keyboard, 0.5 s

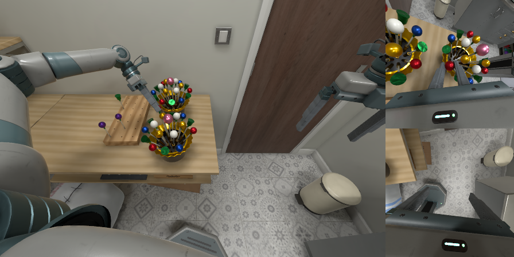R 395 318 273, 0 100 0, 96 0 -28, 128. L -167 443 525, 53 78 -33, 18 -48 -86, 30. Base. Camera 644, 0 75 67, 100 0 0

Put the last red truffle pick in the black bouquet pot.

L> d8 f30 s14 x1
